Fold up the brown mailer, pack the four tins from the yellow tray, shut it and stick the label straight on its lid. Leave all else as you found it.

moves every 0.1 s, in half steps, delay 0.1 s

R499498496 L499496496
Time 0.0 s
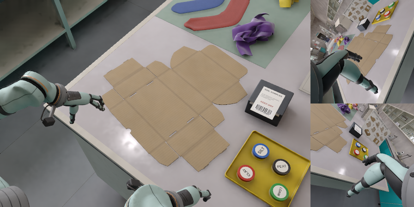C555 R510687303500600500588500548081t513490603i518589604m503590605e525623229 L438691374500600500412500453081t513510603i518411604m503411605e351672345

B501503502
R499496498 B503511506
B505521511
L496502508 B508532516
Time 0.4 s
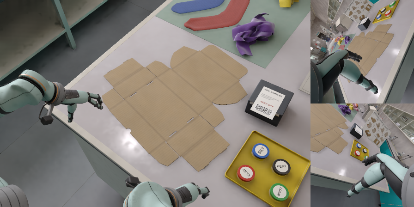C555 R508687306500600500587500549081t513490603i518589604m503590605e525623232 L436690376500600500413500451081t513510603i518411604m503411605e350672347

B510541521
B512549525
B513555529
B514560531
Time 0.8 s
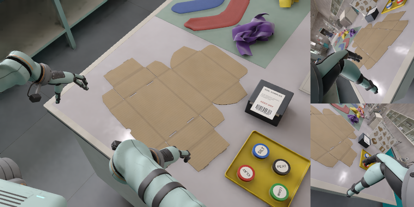C555 R498687332500600500584500555081t513490603i518589604m503590605e520623256 L421691397500600500416500445081t513510603i518411604m503411605e338672359

B514562532
B514563533
B514561532
B514558530
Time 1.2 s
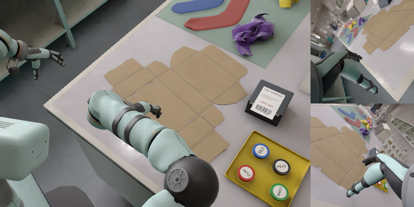C555 R479687367500600500578500563081t513490603i518589604m503590605e509623292 L396691424500600500422500437081t513510603i518411604m503411605e318672377

B512553527
B511546524
B509537519
B507528514
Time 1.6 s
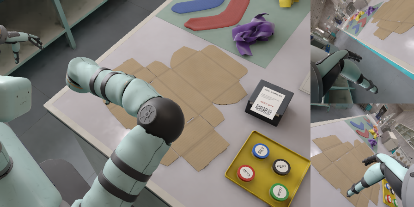C555 R462687393500600500572500569081t513490603i518589604m503590605e498623322 L374691443500600500427500431081t513510603i518411604m503411605e300672391

B504518509
hold
hold
hold
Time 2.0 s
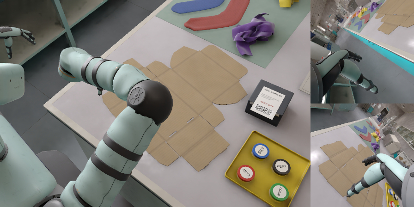C555 R456687400500600500571500571081t513490603i518589604m503590605e493623332 L368691448500600500429500430081t513510603i518411604m503411605e293672396

hold
hold
hold
hold
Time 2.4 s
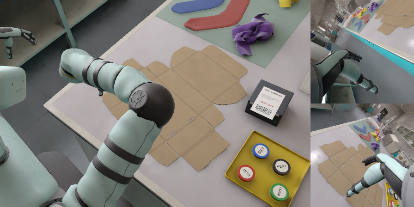C555 R457687400500600500571500570081t513490603i518589604m503590605e492623333 L368691448500600500429500430081t513510603i518411604m503411605e293672395

hold
hold
R500490496e490488500 L500490496e496488500
R498476496e478458493 L498476496e494462494
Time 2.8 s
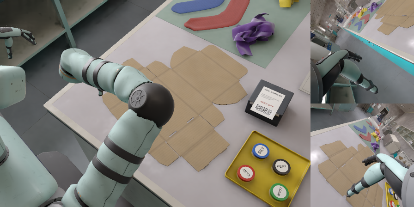C555 R457687399500600500571500570081t513490603i518589604m503590605e493623333 L369690448500600500429500430081t513510603i518411604m503411605e293672395

R496458496502500498500e470436487 L496460496e490440494
R498448494e470432485 L496450496502500498500e492432496
R500452496e474438487 L500450494e494436500
R502462498e478448493 L502460496500500500500e496446504
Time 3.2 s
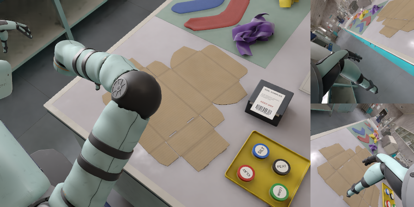C555 R456677399501600501571499570081t513490603i518589604m503590605e487610329 L368682448501600500429501430081t513510603i518411604m503411605e291661394

R504478500498500502500e482460498 L504476502e498456504
R504496500e488480500 L504492502500500502500
hold
R502498498 L500498498500500500500
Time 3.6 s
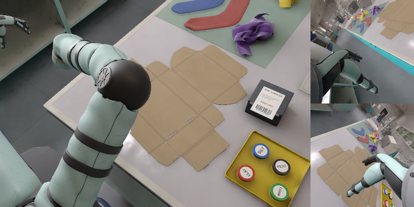C555 R457675399500600499571500571081t513490603i518589604m503590605e483601328 L368678448500600500429500430081t513510603i518411604m503411605e291651395

L500494496
hold
L500496494
L504500496500502498500
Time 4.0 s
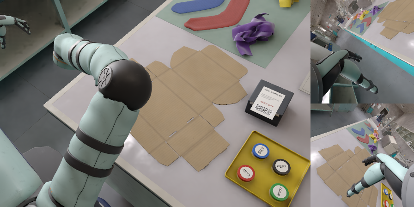C555 R457674400500600500571500571081t513490603i518589604m503590605e483601328 L368678448500600500429500430081t513510603i518411604m503411605e291652395

L514506498498506496500e508514512
L524514497496512494500e508528516
Re498500502 L536522495496518492500e515534522
L550528493496522488500e523540527
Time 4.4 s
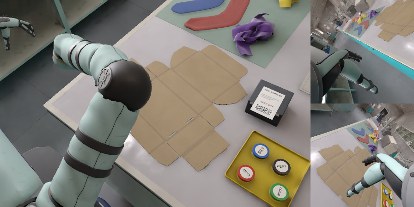C555 R457674400500600500571500571081t513490603i518589604m503590605e483602328 L373681448503600497424501435081t513510603i518411604m503411605e292655397

L562532488494528486500e527548533
L576532484496534486500e539550543
L591530478498538484500e549554549
L601526471498542484500e561550554
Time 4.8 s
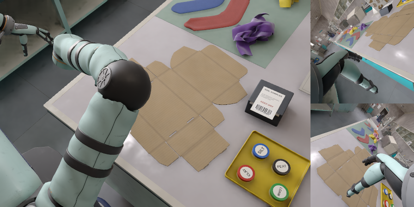C555 R457674400500600500571500571081t513490603i518589604m503590605e483601328 L388689445511599492411506454081t513510603i518411604m503411605e298664404

L609522465500546484500e568542556
L611516459504548484500
L607510453508548486500e577524554
L601506449508546488500e575514550
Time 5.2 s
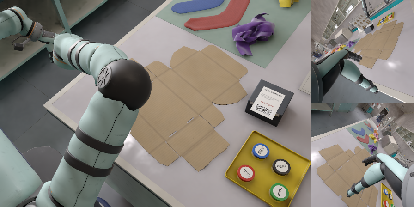C555 R457674400500600500571500571081t513490603i518589604m503590605e483601328 L412694438518598487402516488081t513510603i518411604m503410605e313673417

L591502450510542490500e575504546
L579500452512538492500e569494540
L565498456512534494500e563490532
L551496463510528496500e553488525
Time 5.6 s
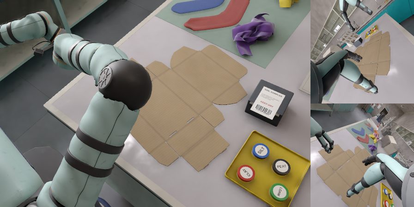C555 R457674400500600500571500571081t513490603i518589604m503590605e483601328 L432696428519598489404521520081t513510603i518411604m503410605e329673428

L537496471508522498500e541488519
L523498479506514498500e530490513
L514498488504508498500e516496508
hold
